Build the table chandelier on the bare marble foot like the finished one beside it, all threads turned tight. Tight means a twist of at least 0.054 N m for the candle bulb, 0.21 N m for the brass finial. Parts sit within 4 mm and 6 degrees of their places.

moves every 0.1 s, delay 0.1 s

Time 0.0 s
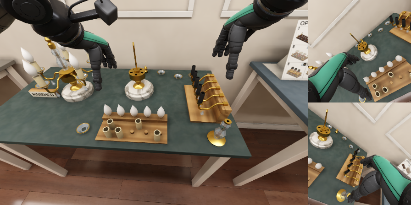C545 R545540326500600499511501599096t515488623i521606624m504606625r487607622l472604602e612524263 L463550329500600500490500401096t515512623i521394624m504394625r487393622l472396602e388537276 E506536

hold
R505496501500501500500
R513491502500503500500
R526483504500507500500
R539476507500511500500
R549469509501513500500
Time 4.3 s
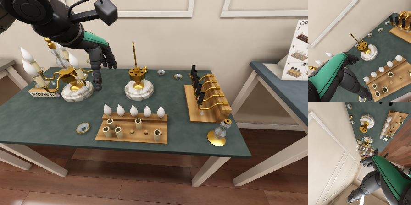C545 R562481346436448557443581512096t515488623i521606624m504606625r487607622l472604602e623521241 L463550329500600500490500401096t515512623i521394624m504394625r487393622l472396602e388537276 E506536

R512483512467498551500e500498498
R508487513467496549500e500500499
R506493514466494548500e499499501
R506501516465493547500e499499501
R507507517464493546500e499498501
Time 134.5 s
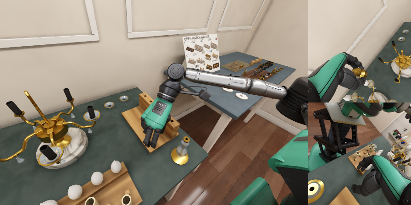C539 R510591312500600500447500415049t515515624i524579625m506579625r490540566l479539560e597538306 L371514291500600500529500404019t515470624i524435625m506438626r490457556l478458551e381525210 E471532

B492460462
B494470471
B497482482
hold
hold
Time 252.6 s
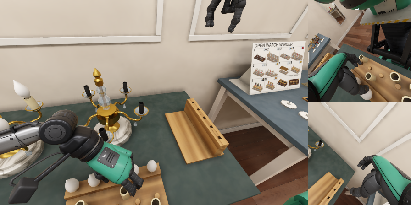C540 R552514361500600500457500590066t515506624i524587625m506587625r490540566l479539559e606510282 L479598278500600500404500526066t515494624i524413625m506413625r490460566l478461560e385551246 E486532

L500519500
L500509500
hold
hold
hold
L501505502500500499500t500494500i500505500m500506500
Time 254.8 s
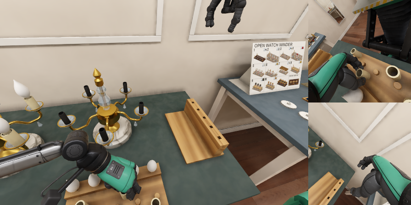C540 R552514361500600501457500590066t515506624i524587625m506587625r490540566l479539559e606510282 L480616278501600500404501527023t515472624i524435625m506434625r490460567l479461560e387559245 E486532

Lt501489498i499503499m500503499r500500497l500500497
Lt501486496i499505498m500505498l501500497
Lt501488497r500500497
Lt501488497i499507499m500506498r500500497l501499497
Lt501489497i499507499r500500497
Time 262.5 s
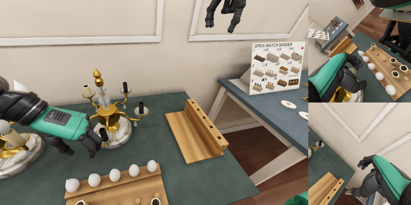C540 R552514361500600501457500590066t515506624i524587625m506587625r490540566l479539559e606510282 L456581289500600499400500499041t515481624i524425625m507425625r490460566l479461560e377542232 E486532

L553523472500529499500
L554525476500527499500
L556525479500526500500
L555527482500525500500e544517548
L552527485501523499500e546516542
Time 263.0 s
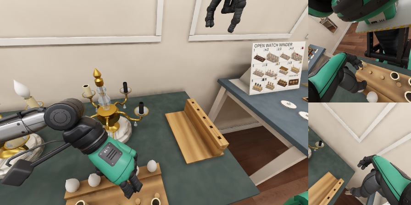C540 R552514361500600501457500590066t515506624i524587625m506587625r490540566l479539559e606510282 L481592276500600499410500544041t515481624i524425625m507425625r490460566l479461560e391551254 E486532

L543525490501517499500e540515530
L531523493500512499500e532514520
L518518497500507499500
L509514498501504499500
L503507499
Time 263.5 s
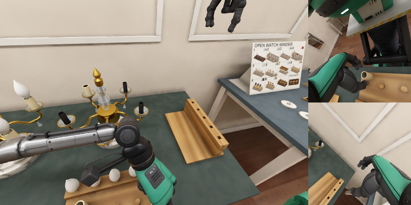C540 R552514361500600500457500590066t515506624i524587625m506587625r490540566l479539559e606510282 L503606270500600500429500571041t515481624i524425625m507425625r490460566l479461560e409558268 E486532

hold
hold
hold
L501506502t500499500i500501500
L502512503499500500500t501495500i499503500m500503500l500500499
L502516502t500498500i500503500m500502500l501500500
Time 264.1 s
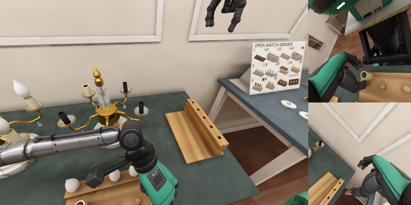C540 R552514361500600501457500590066t515506624i524587625m506587625r490540566l479539559e606510282 L504608270500600501430500572041t515481624i524425625m507425625r490460566l479461560e410559269 E486532

L501516500t500498500i500502500
L500513499t500493499i500504499m499503499r500500499l500500499
L500509499t500499500i500501500m500501500r500500501l500499500
L500505500t500495499i500503499m500503499r500500499l500500499
Lt500503501i500499501m500500501r500500501l500500501
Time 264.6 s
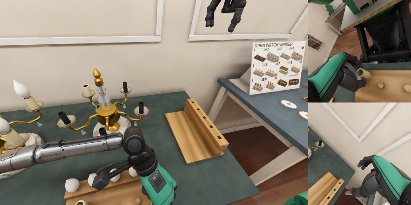C540 R552514361500600501457500590066t515506624i524587625m506587625r490540566l479539559e606510282 L505616271500600500430500572030t515474624i524430625m506429625r490460565l479461559e411562268 E486532

hold
hold
L500500499t500497500i500504500m500503500
Lt500494500i500507500m500506500
L499500499t500494500i500507500m500506500
Lt500495500i500506500m500506500
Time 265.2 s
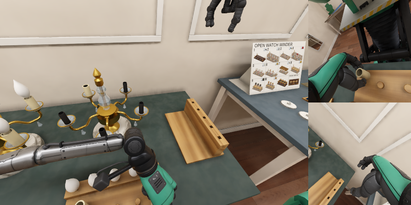C540 R552514361500600501457500590066t515506624i524587625m506587625r490540566l479539559e606510282 L505616270500600500430500572027t515474625i524433626m506432626r490460566l479461560e412563268 E486532

Lt500498499i500503499m500501499
Lt501493498i499504498m500502498r500500498l500500499
Lt501490497i499505498m500503498r500500497l501500497
L500498500r500500497
L500490499i499506499r500500497l501499497
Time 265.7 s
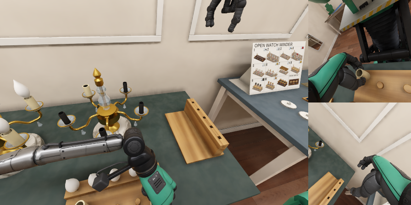C540 R552514361500600501457500590066t515506624i524587625m506587625r490540566l479539559e606510282 L505616270500600500430500572021t515471624i524436626m506436625r490460565l479461558e411563268 E486532

L500480500r500500497
L498467501500499500500r500500497l500500498
L494455503500498500500i499506498r500500497l500500498e492478504
L487447508500496500500e486473501
L479444513500493500500t501490498i499507498r500499497l500499498e481473495
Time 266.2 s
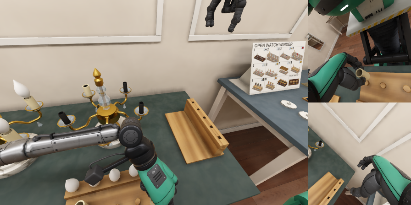C540 R552514361500600500457500590066t515506624i524587625m506587625r490540566l479539559e606510282 L504606271500600500430500571021t515471624i524436626m506435625r490460560l479460555e409557269 E486532

L470446518499490500500t502489497m500504499l500499498e475476488
L464450522499488500500t502487497i499508498m500505499l500499498e473478484
L459456525499487500500r499499499e472480480
L456461528500486500500l500499499e473482478
L453466530500485500500r499499499e475485476
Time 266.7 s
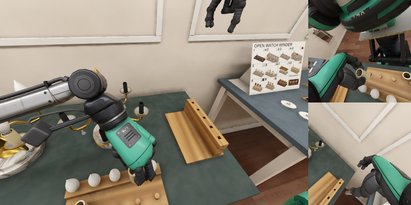C540 R552514361500600500457500590066t515506624i524587625m506587625r490540566l479539559e606511282 L488577281501600500418501557020t515471624i524436626m506436625r490459557l478459552e397545263 E486532

L451470531499484500500e478487476
L450473531499483500500
L449476532500483500500
L448480533500483500500
L447482533500483500500
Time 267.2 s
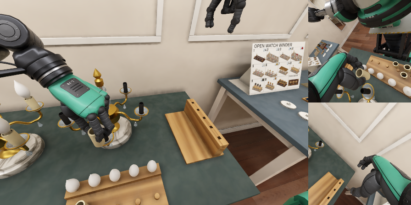C540 R552514361500600501457500590066t515506624i524587625m506587625r490540566l479539559e606511282 L463562296502600500405502531020t515471624i524436626m506436625r490458556l478458551e386539251 E486532

L446486534500483500500
L446490534500482501500e494492490
L446496534500482501500
L448500533501483500500
L457507527501486500500
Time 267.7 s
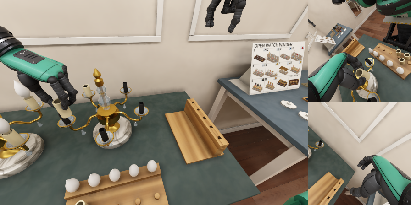C540 R552514361500600501457500590066t515506624i524587625m506587625r490540566l479539559e606511282 L435555314503600500400503500020t515471624i524436626m506436625r490458556l478458551e383536245 E486532

L469513520500490501500
L483515512500494501500
L492513506501497501500t501489497m500504499r500499499
L497508502t501492498i499506498m500502499
hold
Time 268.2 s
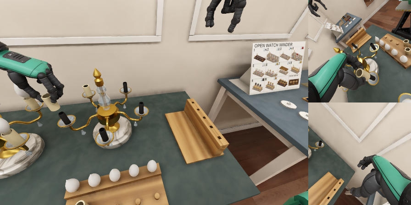C540 R552514361500600501457500590066t515506624i524587625m506587625r490540566l479539559e606510282 L420561323503600501401503484020t515471624i524436626m506436625r490458556l478458551e382537244 E486532

Lr500499500
hold
L501501500
L504504501
L506508502499500500500
L505510502
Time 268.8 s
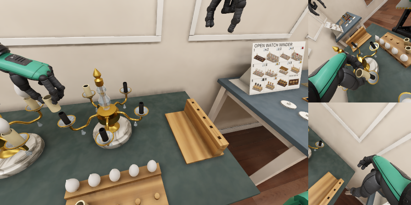C540 R552514361500600501457500590066t515506624i524587625m506587625r490540566l479539559e606510282 L421562323502600501401503484020t515471624i524436626m506435625r490457556l478458551e382538244 E486532

L503510501
hold
hold
hold
hold
L500500500
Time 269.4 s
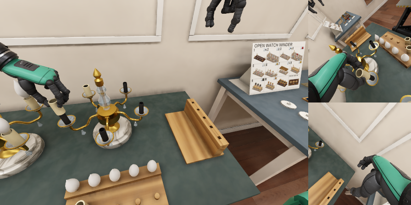C540 R552514361500600501457500590066t515506624i524587625m506587625r490540566l479539559e606510282 L422566324502600500401503484020t515471624i524436626m506435625r490457556l478458551e383539245 E486532

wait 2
L500503499
L500508499
L500515500e498501496
L501520501e499503498
L500521501
L500520500t502491497
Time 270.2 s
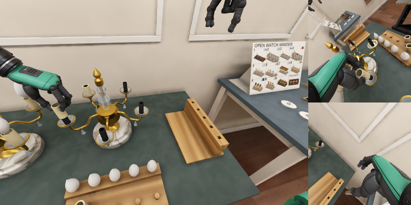C540 R552514361500600500457500590066t515506624i524587625m506587625r490540566l479539559e606510282 L422570324502600500401502484020t515471624i524436626m506435625r490457556l478458551e382540244 E486532

L500517500
L501512500
L501507500
hold
hold
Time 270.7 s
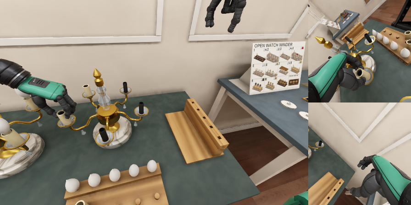C540 R552514361500600501457500590066t515506624i524587625m506587625r490540566l479539559e606510282 L422579324502600500401502484020t516471624i524436625m506436625r490457556l478458551e382543243 E486532

L500500500
hold
R497502497500498500500t500506500i500494500m500494500 L500500500500499500500t501496499i499503499m500501500
R491507492500496500500t500511500i500489500m500489500 L500500500500498500500t500499500i500500501m500500501
R483515484500492500500t500503500i500499500m500499500 L500500499500497500500t500501500i500499500m500499500
R474522476500487500500t501508499i499497499m500497499r500500498l500500498 L500500499500497500500t500501500i500499500m500498500
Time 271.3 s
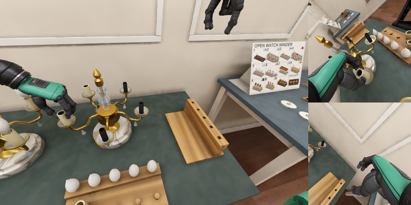C540 R549516358500600501454500589051t515513624i524579625m506579626r490540566l479539559e607511282 L422580324502600500402503482022t516472624i524435626m506435626r490457556l478458551e382543243 E486532

R467528469500483500500t500502500i500496500m500495500r500501500l500500501 L500495500t500502499i500498499m500497499
R461533464500481500500t500504500i500495500m500495500r500500501l500500501 L500487500500499500500t500503500i500497500m500497500
R459536462500480500500t500501500i500500501m501500500r500500501l500500501 L498475500500497500500t500505500i500494500m500495500r500502504l500501503
R458537461499479500500t500506500i500498500m500499500r500500499l500500499e504508498 L496463499500494500500t500503501r500501503
R458536461499479500500t500500501i500499500m500499500r500500499l500500499e502505500 L490453498500487500500t500502501i499497500r500502506l501502505
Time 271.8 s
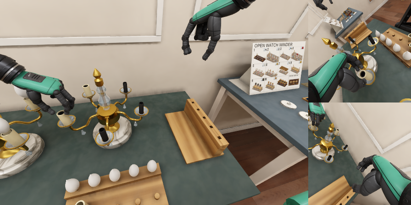C540 R531532342501600501429500570045t515518624i524577626m507577625r490540566l479539560e611518280 L422573324503600501403503477032t515477624i524430626m507430625r490458558l478459553e382542242 E486532

R458536461500479500500t500504499i500496499m500496499e499506504 L482447497500478500500r500500504l500501503
R458536461500479501500t500499500i500499500m500499500r500500501l500500501e497505506 L476445497500471500500r500500504l500500503
R458537461499479501500 L475449497499468501500r500500502l500500502
R458537462499479500500 L474452497499467501500r500500502e494481482
R459538463500479500500 L474454497499467500500r500500502l501500501
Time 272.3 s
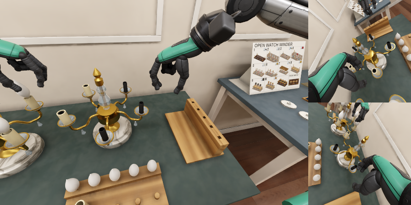C540 R509550322500600501408500539041t515519624i524575625m506575625r490540566l478539560e610520282 L412546323502600501422502438035t515478625i523428626m507428625r490459564l478460558e378533236 E486532

R459538462500479500500 L474457497499466500500l501500501
R458537462500479501500e475500523 L475458497500466501500r500501501
R458537462500480500500 L475460497500467501500l500501501
R459537463500480500500 L475462497499467500500
R459539463499480500500 L477468498499471500500
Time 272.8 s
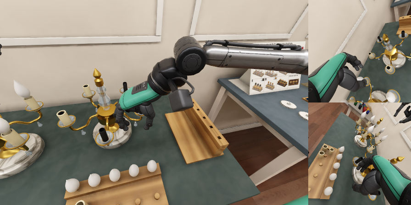C540 R488570302501600501400501503041t515519624i524575625m506575625r490540566l478539560e598521294 L398525321501600501470501405035t515478625i523428626m507428625r490460566l478461559e377524230 E486532

R459539464500480501500e455511526 L482475499499477501500
R459539464500480501500e450510523 L488482499499483501500
R459539463500480501500 L492488499500488501500
R460540464500480501500 L495492499500493500500
R461542464500480500500 L498498499
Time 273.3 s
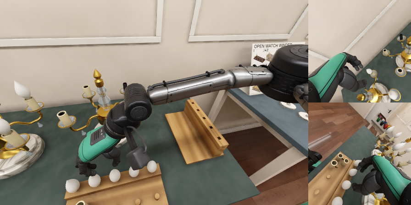C540 R469588285500600500404500471041t515519624i524575625m506575625r490540566l478539560e574526307 L391515320501600500503500400035t515478625i523428626m507428625r490460566l478461559e379519232 E486532

R464538469500483500500e447523507
R471532476501486501500e457519502
R481525484501491501500e470516499
R488518491500495501500e484511499
R494512495500497501500
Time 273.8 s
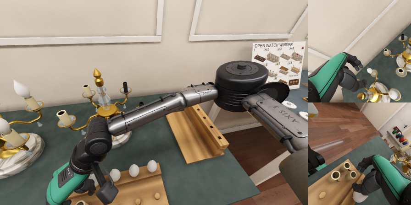C540 R453607270500600500416501445041t515519624i524575625m506575625r490540566l478539560e550537310 L391514320501600500505500400035t515478625i523428626m507428625r490460566l478461559e379518232 E486532

R498506499
hold
hold
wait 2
R500504498t500503500i500497500m500497500
R500510496i500498500m500499500r500500499l501500499
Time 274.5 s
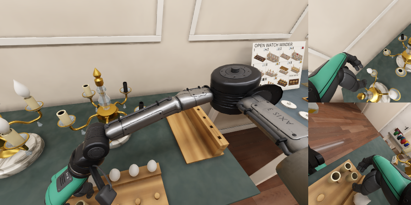C540 R452609269500600500417500444041t515519624i524575625m506575625r490540566l478539560e548539310 L391514320501600500505500400035t515478625i523428626m507428625r490460566l478461559e379518232 E486532

R500514497t500508499i500496499m500497499r500500498l501500498
R500515499500500499500t500501500i500499500m500499500r499500500l501500500
R500513500t500504499i500497500m500497500r500500499l500501500
R500509500t500498500i500500501m500499500r500500501l500500501
R500504500
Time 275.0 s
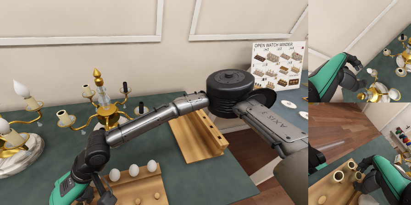C540 R452615268501600500417501444032t515524624i524571625m506572625r490540565l479539559e546542309 L391514320501600500505500400035t515478625i523428626m507428625r490460566l478461559e379518232 E486532

Ri500501500
hold
hold
Rt500505501i500494500m500495501
Rt500509501i500495500m500491501
Rt500505500i500494500m500495500
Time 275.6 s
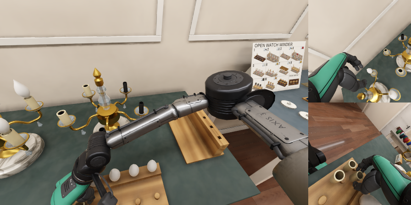C540 R452616268501600500417501444031t515524624i524570626m506570625r490540566l479539560e546543309 L391514320501600500505500400035t515478625i523428626m507428625r490460566l478461559e379518232 E486532

Rt500503500m500498500
Rt500505498i500498499m500498498r500500499l500500499
Rt501510497i499497499m500496498r500500497l500500498
R500495500l501500497
R500486500i499495499m500495499r500500497
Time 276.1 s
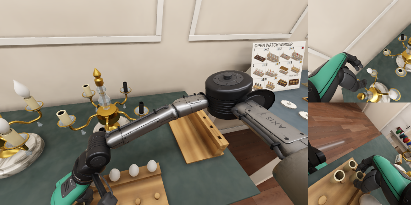C540 R452616268501600500417501444021t515529624i524566625m506565625r490540564l479539558e546543309 L391514320501600500505500400035t515478625i523428626m507428625r490460566l478461559e379518232 E486532

R504472502500501500500t500508498r500500497l501501497
R510459506500503500500r500500497e516476502
R518451514500507500500r500500497l500500498e529470502
R529450522500511500500t500510498m500495498r500501497l500500498e543471499
R536454530499515500500t500511497i499494498m500494497l500500498e554475495
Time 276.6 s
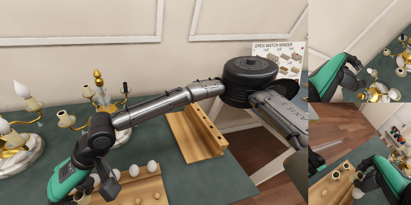C540 R457598272500600500414500449021t516529624i524565625m506565626r490540560l479540554e553534310 L391514320501600500505500400035t515478625i523428626m507428625r490460566l478461559e379518232 E486532

R540457536499517500500t500512496r500501498l500501498
R540461540499519499500r500501498
R538464543499520499500l500501499
R535466547499522499500t501512497r499501499l500501499e544488480
R532468551499523499500e537487480
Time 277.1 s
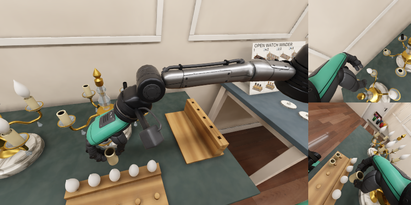C540 R476578292500600499402500480020t515529624i524565625m507565625r490542557l478541552e581524304 L391514320501600500505500400035t515478625i523428626m507428625r490460566l478461559e379518232 E486532

R527469555500524499500
R522472558500525499500r500501499
R515473561499526499500
R508475564499526499500
R500478565500526499500e484487506
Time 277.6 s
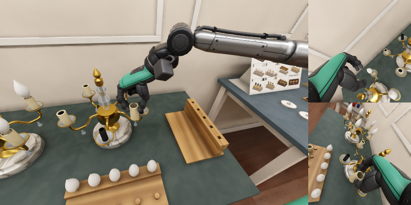C540 R487564318500600498402501519020t515529624i524565625m507564625r490543556l478542551e593520297 L391514320501600500505500400035t515478625i523428626m507428625r490460566l478461559e379518232 E486532

R493481565500526499500e476484509
R486485565500526500500e467484512
R480489565500525500500
R474494563500524500500
R469501561501523499500
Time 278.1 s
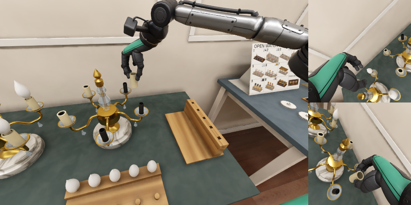C540 R484555351499600496420502560020t515529624i524565625m507564625r490543556l478542551e580514302 L391514320501600500505500400035t515478625i523428626m507428625r490460566l478461559e379518232 E486532

R468507553501520499500e442500510
R473514540501515500500e451503507
R481517526501510500500
R490517514502505500500
R495513505502502500500
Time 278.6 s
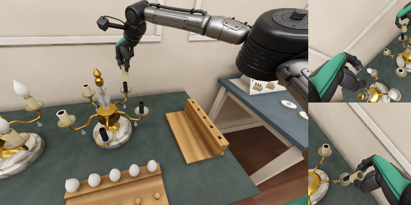C540 R471560375499600495443504582020t515529624i524565625m507564625r490543556l478542551e555514307 L391514320501600500505500400035t515478625i523428626m507428625r490460566l478461559e379518232 E486532

R499507501t500510498i500495499m499495499
R499502500t500508498i500496499m499496499
hold
hold
R499506499501500501500
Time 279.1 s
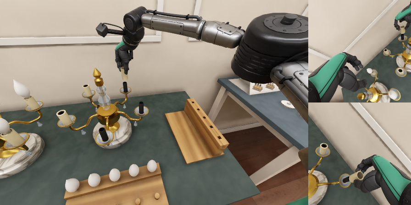C540 R470562376499600497444502583021t515529624i524565625m506565625r490543556l478542551e553516307 L391514320501600500505500400035t515478625i523428626m507428625r490460566l478461559e379518232 E486532

R498512499
R499512500
R499508500
R500509500
R500512499
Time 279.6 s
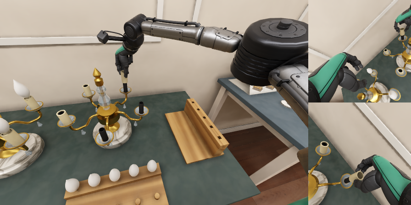C540 R469567376498600497444501583021t515529624i524565625m506565625r490543556l478542551e553517308 L391514320501600500505500400035t515478625i523428626m507428625r490460566l478461559e379518232 E486532

R500517499
R500521500
R500522500
R500519499e501503500
R500515499e502502499
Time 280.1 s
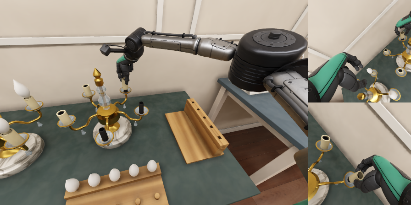C540 R469577376498600497444501583021t515529624i524565625m506565625r490543556l478541551e554521309 L391514320501600500505500400035t515478625i523428626m507428625r490460566l478461559e379518232 E486532

R500509500
R500505500
hold
hold
R500500500500499500500t500504499i499498499m500498499
R501500500500498501500t501500500i500500501m500499500
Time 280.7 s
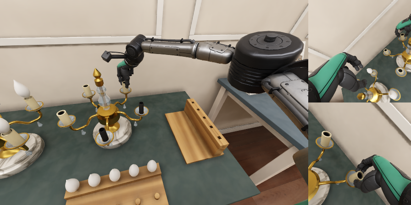C540 R469580376498600497444501583021t515529624i524565625m506565625r490543556l478542551e553522309 L391514320501600500505500400035t515478625i523428626m507428625r490460566l478461559e379518232 E486532

R501500500500497501500t500499500i500501500m500501500
R501498499500497500500t500499500i500502500m500502500
R500491499t500498500m500503500
R500480498500499500500t500497500i500503500m500503500
R504469489501494500500t500492500i500508500m500508500r500500503l500500502
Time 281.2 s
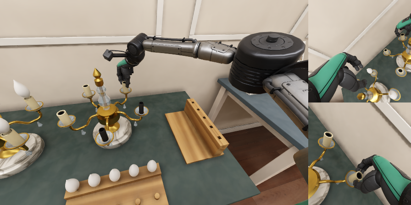C540 R469578376498600497441501580026t515527624i524567625m506567625r490543556l478542551e554523309 L391514320501600500505500400035t515478625i523428626m507428625r490460566l478461559e379518232 E486532

R508463477501487500500r500499504l500499503
R514468460500477500500r500498507l501497504e536487494
R518478446500469499500t500498500l501498505
R518489438500465499500m501501500r500500503l500500503
R515497436500464499500r500500502l500501503
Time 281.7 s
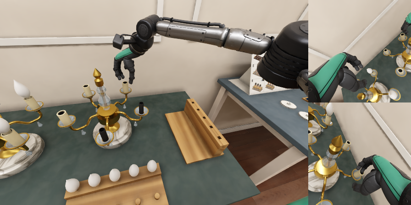C540 R475564358499600499416500555041t515519624i524575625m506575625r490541563l479539557e568517307 L391514320501600500505500400035t515478625i523428626m507428625r490460566l478461559e379518232 E486532

R511502436500463500500r500500502l500500502e528512494
R509505437500463500500e521512495
R506508437499463499500r500500502e513510497
R503511436499463499500l501500501
R499514436500463500500
